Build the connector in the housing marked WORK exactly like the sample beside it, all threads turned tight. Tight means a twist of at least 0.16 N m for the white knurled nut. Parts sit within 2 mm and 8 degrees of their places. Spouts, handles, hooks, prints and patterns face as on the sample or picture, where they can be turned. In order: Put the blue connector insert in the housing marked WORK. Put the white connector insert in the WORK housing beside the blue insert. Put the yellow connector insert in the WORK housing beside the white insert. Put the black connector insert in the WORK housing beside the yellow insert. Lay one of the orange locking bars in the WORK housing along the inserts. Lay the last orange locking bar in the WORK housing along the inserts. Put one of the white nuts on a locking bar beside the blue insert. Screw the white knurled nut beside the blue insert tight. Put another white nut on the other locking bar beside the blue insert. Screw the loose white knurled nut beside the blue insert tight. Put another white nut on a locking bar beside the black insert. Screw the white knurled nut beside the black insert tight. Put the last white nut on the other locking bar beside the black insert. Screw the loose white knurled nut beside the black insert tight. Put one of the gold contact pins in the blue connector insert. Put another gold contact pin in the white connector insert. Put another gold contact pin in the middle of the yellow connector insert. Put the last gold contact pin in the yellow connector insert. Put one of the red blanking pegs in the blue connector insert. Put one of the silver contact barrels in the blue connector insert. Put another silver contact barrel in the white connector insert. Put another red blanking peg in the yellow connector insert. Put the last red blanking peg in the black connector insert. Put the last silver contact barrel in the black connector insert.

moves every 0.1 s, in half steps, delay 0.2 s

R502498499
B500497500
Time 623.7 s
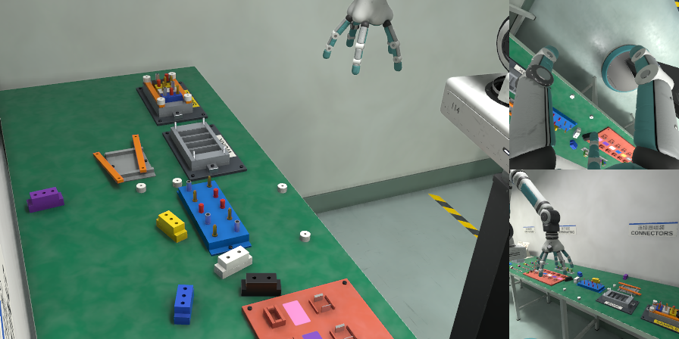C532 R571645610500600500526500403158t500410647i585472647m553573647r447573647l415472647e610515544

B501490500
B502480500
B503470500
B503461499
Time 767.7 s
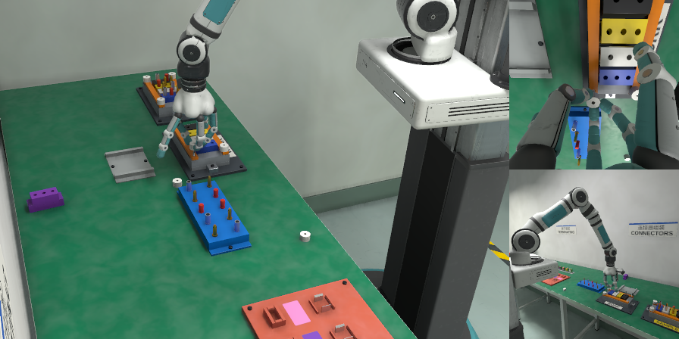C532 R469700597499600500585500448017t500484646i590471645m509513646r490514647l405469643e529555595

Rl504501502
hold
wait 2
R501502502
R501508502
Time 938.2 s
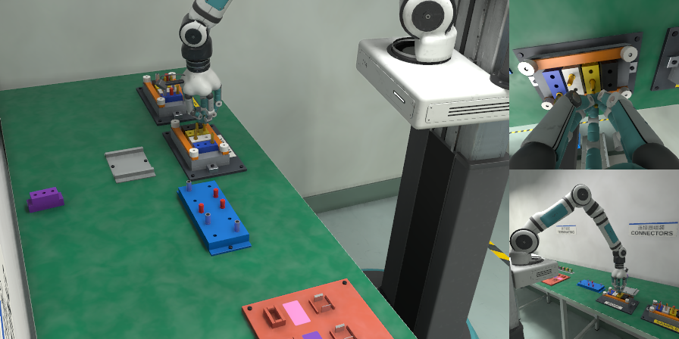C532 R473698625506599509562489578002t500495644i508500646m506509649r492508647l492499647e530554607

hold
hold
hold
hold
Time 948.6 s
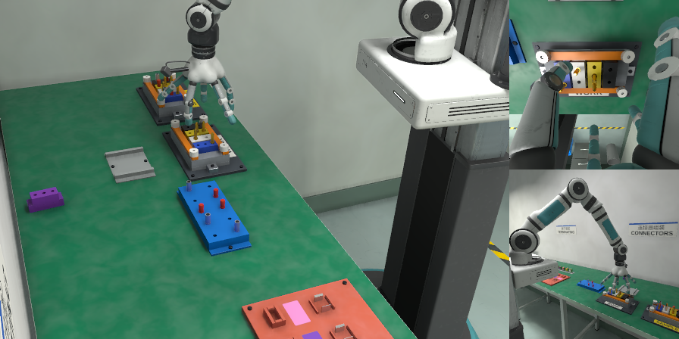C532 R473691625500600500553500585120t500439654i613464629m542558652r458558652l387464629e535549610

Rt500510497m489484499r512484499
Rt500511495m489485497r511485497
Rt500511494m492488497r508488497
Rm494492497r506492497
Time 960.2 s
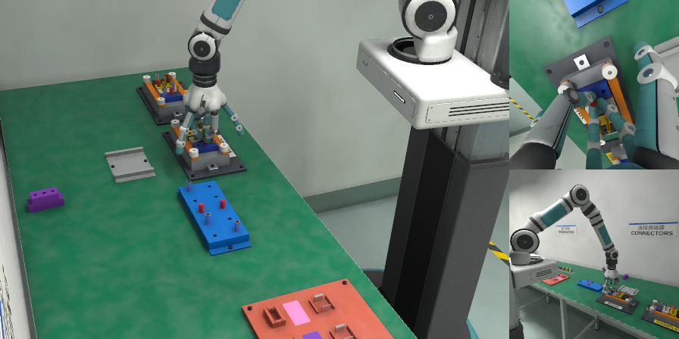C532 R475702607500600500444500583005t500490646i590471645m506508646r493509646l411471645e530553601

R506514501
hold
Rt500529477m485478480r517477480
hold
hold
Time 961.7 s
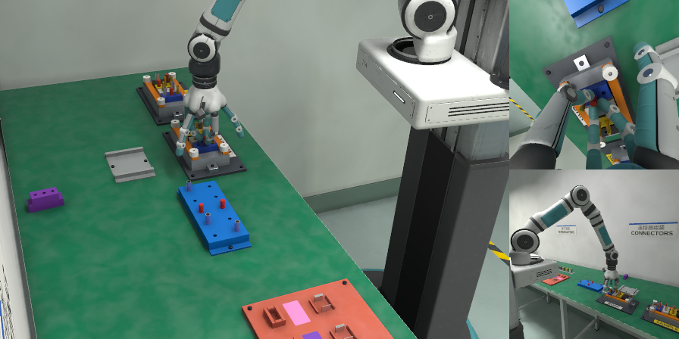C532 R475702607500600500444500583011t500487645i590471645m508510645r491511646l411471645e530554601

R497470477t500499501i509497495m501501501l491497495
R494482456500502500500i513496492l485495491
R489492430500506500500t500499501i513496492m501501501l485495491
R485498411500508500500i512496492l486495490
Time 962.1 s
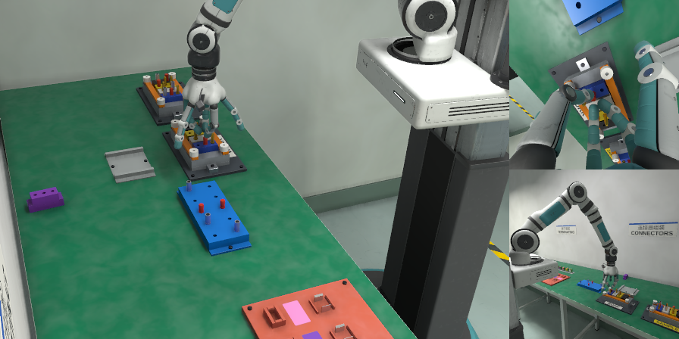C532 R474696604500600500444500583013t500486646i594469643m508512645r491512646l407470643e533550600

R485500398500508500500i509497494r500501501l490497492
R485500395500506500500i508498494l493498494
R485502405498506501500t500499500i505498495
R486508420498506501500l498499498
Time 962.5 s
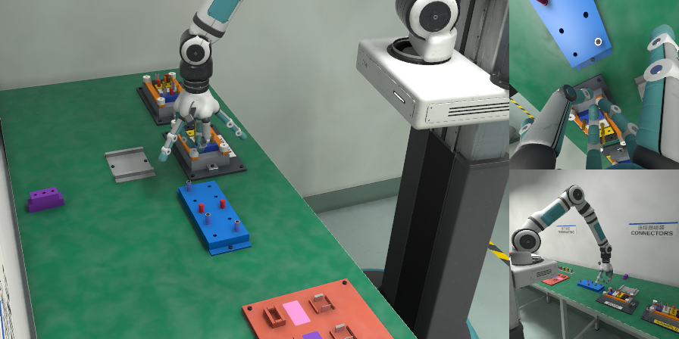C532 R471696583500600501449499586014t500485646i608465633m509512646r490513646l390464632e532551590

R492522440i502499498
R494532459497502500500
R497530480
R500524493500502500500
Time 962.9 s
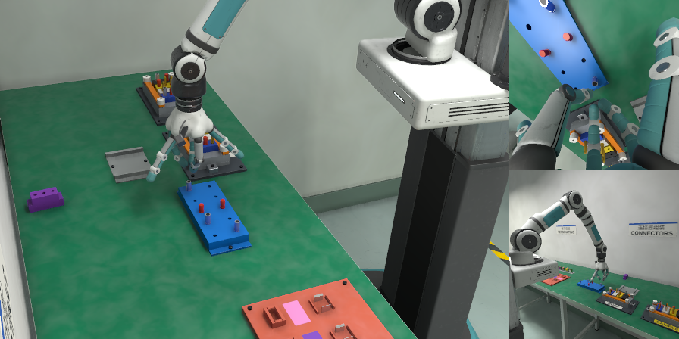C532 R469699567500600501452499588015t500484646i612463629m509512646r491513647l388463630e530555580

R500514500
R500506500
hold
hold
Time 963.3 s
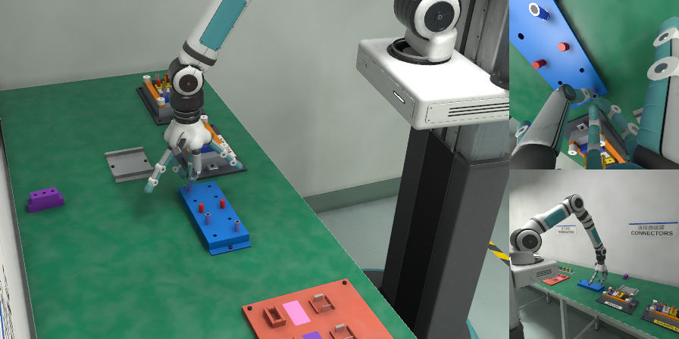C532 R468704565500600501453500588015t500484646i612463629m509512646r491513647l388463629e527559578

R502498503
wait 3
R501504502t500498501m502503501r499502500
R502508503
R502514503t500498500
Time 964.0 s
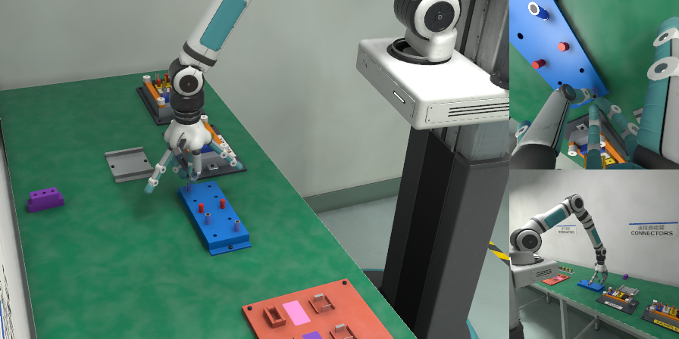C532 R468704565500600500453500588015t500484646i612463629m509512646r491513647l387463629e527559578

R501518502m501501500
R501514502
R501508502
hold
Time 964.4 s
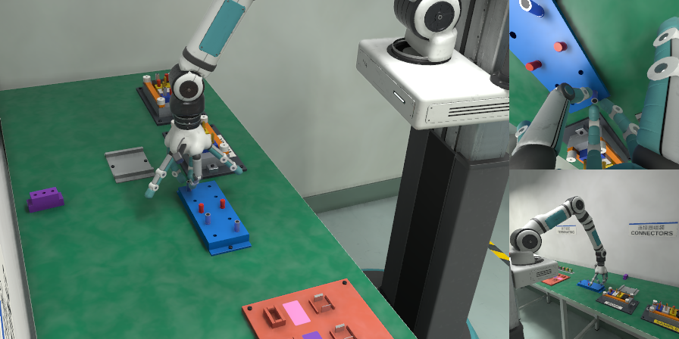C532 R468708565500600500453500588020t500482647i612463629m511515647r490515647l387463629e525561578

hold
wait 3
Rt500503500m498497500r502496500
Rt500505500m497496500r503495500
Rm497496500
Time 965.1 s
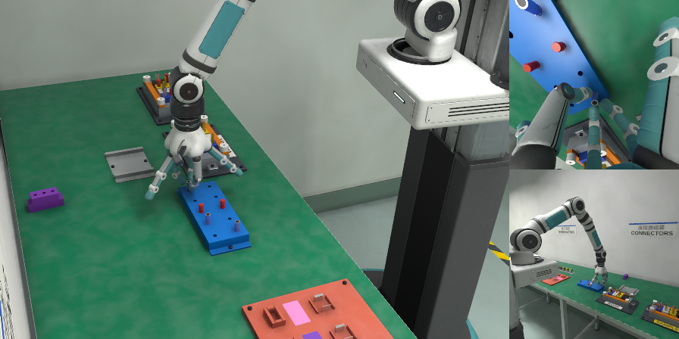C532 R468709565500600500453500588020t500482646i612463629m511515647r490515647l387463629e525562578

Rt500505500m497495500r504495499
Rt500505500m497495499r504495499
Rt500505500m496495500r504495500
Rt500506496m496495496r504495496l501500501
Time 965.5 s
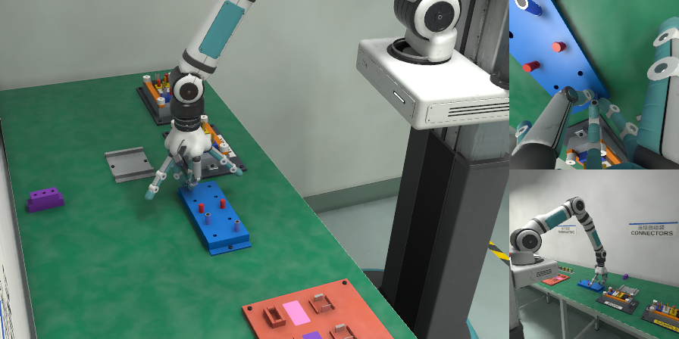C532 R468709565500600500453500588009t500487647i612463629m508510647r493510647l387463629e525562578

Rt500518487i495502504m489486488r510486488l503501503
Rt500528477i494502505m484479479r516479479l506502505
Rt500529476i494502505m483478479r517478479l507502506
R501496502i494502505r516479480l506502505
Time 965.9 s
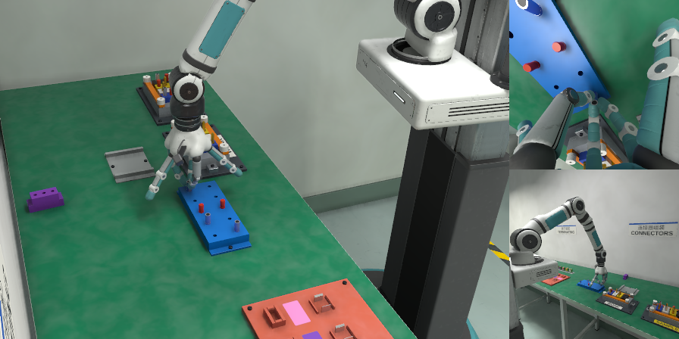C532 R468709565500600500453500588005t500489646i610464631m507509647r494508646l389464631e525562578

R501492502t500527478i494502505l506502505
R502478503i494502504l506502505
R502460503i494502504l506502504
R503444513i494502504l503501502
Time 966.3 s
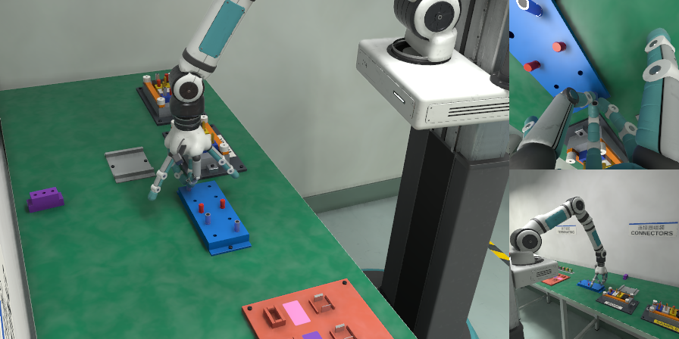C532 R468708565500600500453500588004t500490645i603466637m507509646r494507646l396466637e525562578

R503436528i493502504
R505440552i493502504l503501502
R508456577i493502504
R509474594
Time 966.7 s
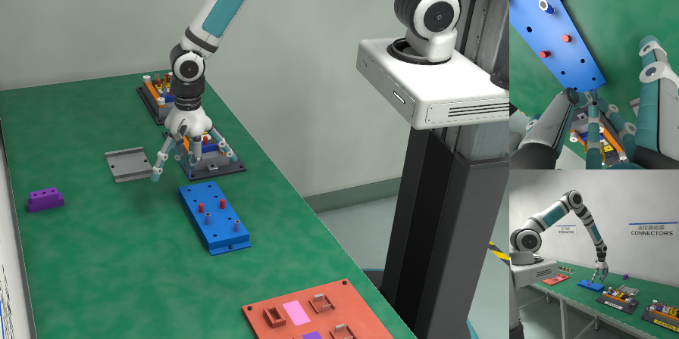C532 R468696569500600500453500588004t500490645i596469642m507509646r494507646l401468640e530554580

R508488605
R508496602500500500500
R507498591i499501500r517479479
R508500572
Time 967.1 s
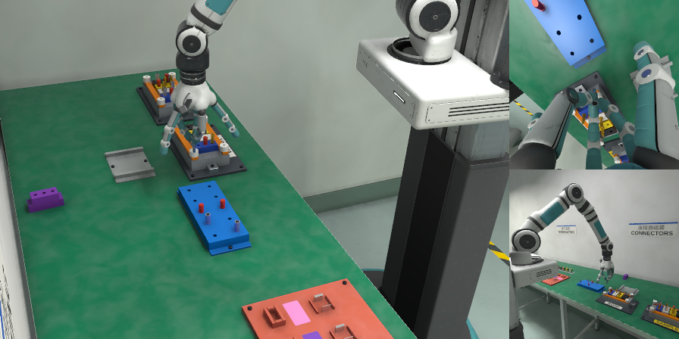C532 R470691590500600500453500588004t500490645i590470645m507509646r494507646l404468642e533549591

R507504552
R504512532
R502520516
R502518506
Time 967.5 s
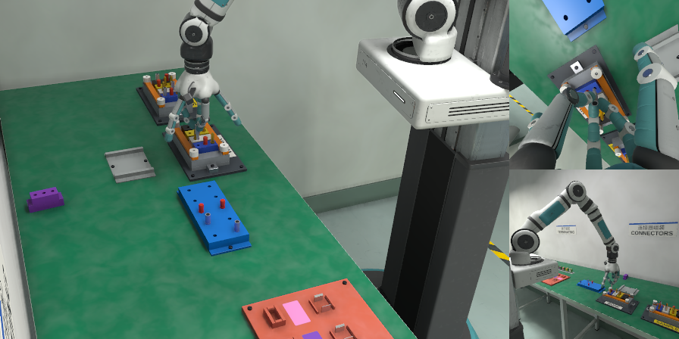C532 R471692604500600500453500588004t500490645i589471645m507509646r494507646l404468642e534549599

R501510502
Rm483477479r518480480
R503500500
hold
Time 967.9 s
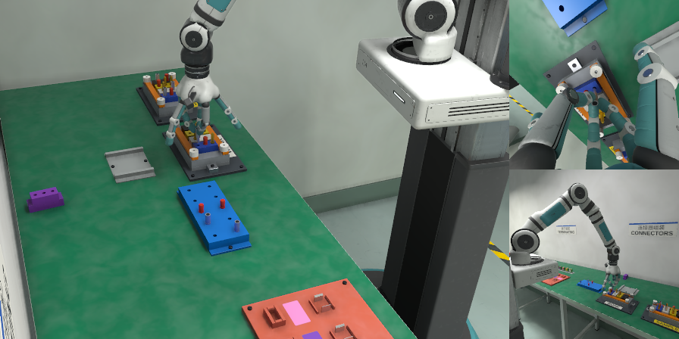C532 R471695606500600500453500588004t500490645i589471645m507509646r494507646l404468642e532551600

hold
R500498500
hold
hold
hold
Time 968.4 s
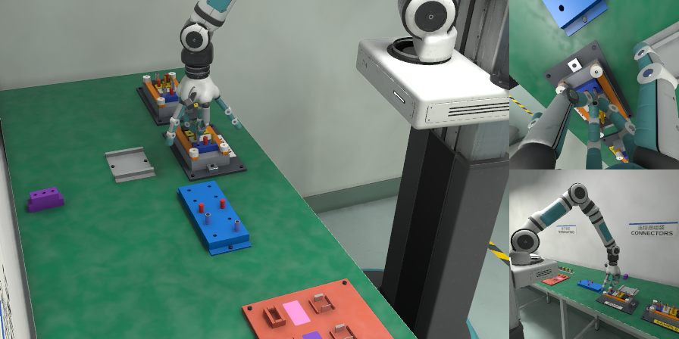C532 R471696606500600500453500588004t500490645i589471645m507509646r494508646l404468642e532551600

R501500502
R500502503
R500506503
R501510502
R503510500
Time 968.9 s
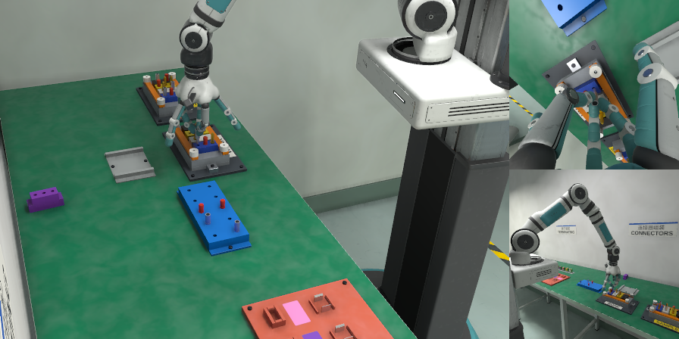C532 R470696606500600500453500588004t500490645i589471645m507509646r494508646l404468642e531552600

hold
R503502500
hold
hold
hold
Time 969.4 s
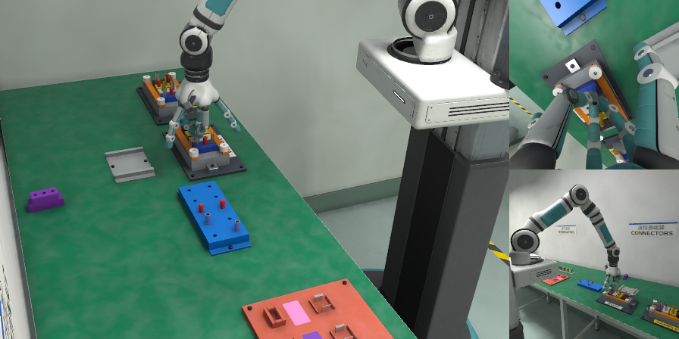C532 R470698606500600500453500588004t500490645i589471645m507509646r494508646l404468642e530553600

hold
R504504499
R506510498
R506514498
R504514499
R504510499t500526479m482477478
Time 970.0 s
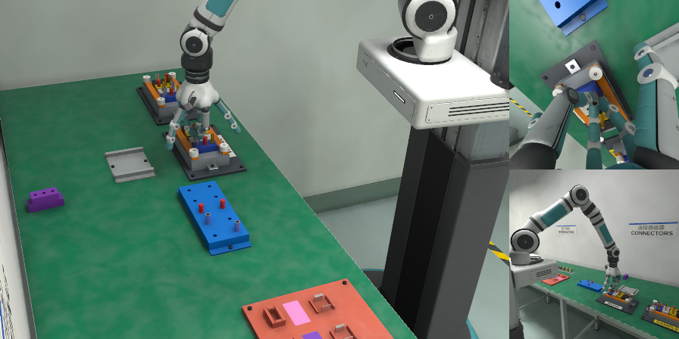C532 R470699606500600500453500588004t500490645i589471645m507509646r494508646l404468642e530553600

hold
hold
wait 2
R504508499
R504512499
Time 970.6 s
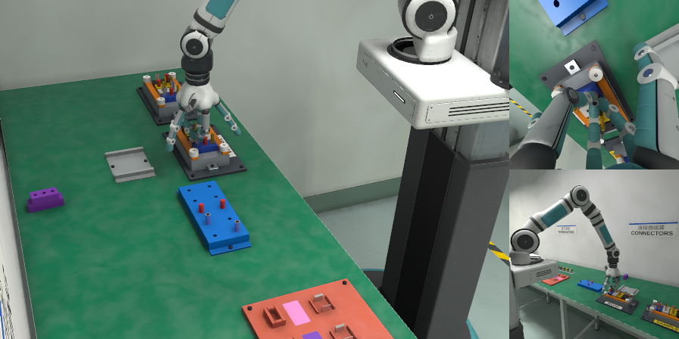C532 R470700606500600500453500588004t500490645i589471645m507509646r494508646l404468642e529554600

R504514499
R504514499
R506514498
R507514500
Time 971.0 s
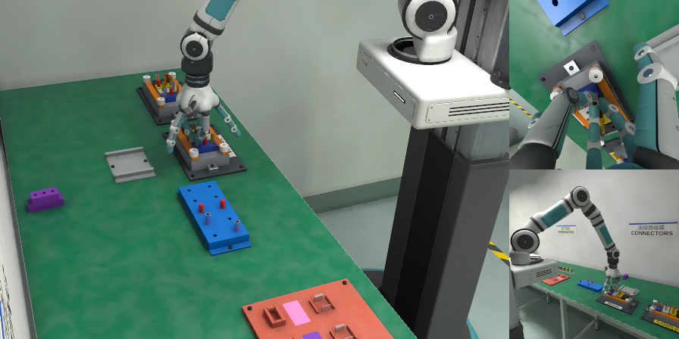C532 R470701606500600500453500588004t500490645i589471645m507509646r494508646l404468642e529555600

hold
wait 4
R504506499t500514491m490488490r510489491
R504502499t500499500m500499500r500499500
R504502499m500501500r500501500
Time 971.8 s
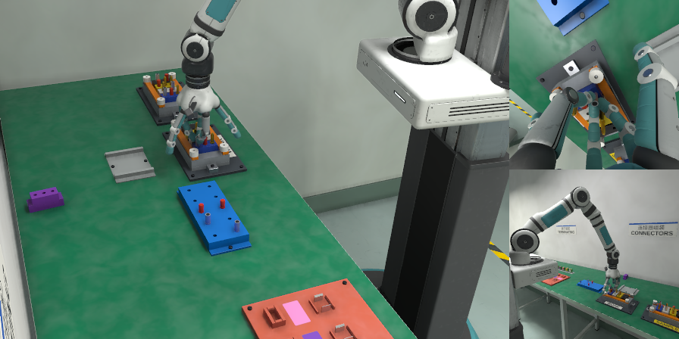C532 R471702606499600500453499588004t500490645i589471645m507509646r494508646l404468642e528555600

R504502499
Rt500500499m500500499r500501499
R503500500m500500499
R503494500t500498499m501501499r499501499
R503484500t500498500
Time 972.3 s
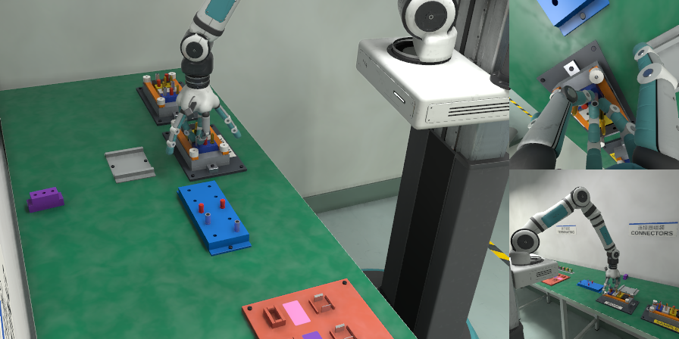C532 R471702606500600500453500588009t500488645i589471645m508511646r493510646l404468642e528555600

R503470498
R504464492500502500500t500500501
R503470475500506500500i507498497m501501501r499502501l495499497
R508484454500510500500t500499501i515495491l491497494
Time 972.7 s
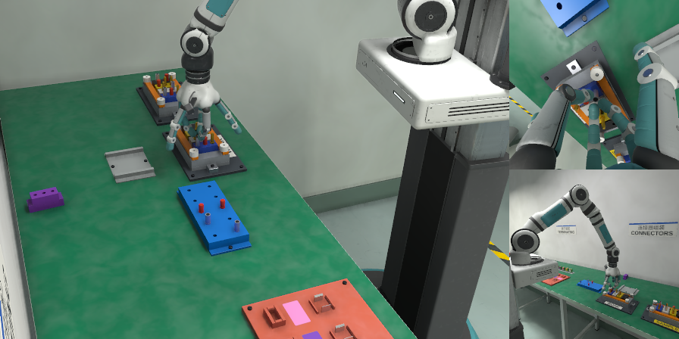C532 R471698605500600500453500588012t500486645i589471645m509511646r492510645l404469642e530553600

R511494426500514500500i516495490r499502501l488496491
R514498403500520500500t500498501i514495490
R516498387500524500500i510497493m500501500l493498494
R519498380498524501500i507497494r499501500
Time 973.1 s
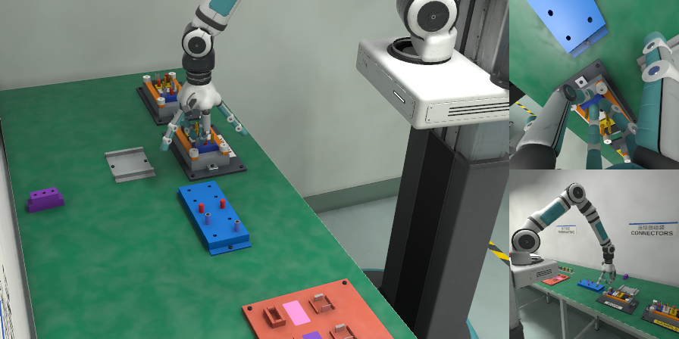C532 R473695592500600500461500592014t500485646i603467637m509512646r491512646l395466636e533550594

R519498377498526501500l496499496
R518498378500526500500i502499498
R517498381499524498500
R516500387497524500500i501500499
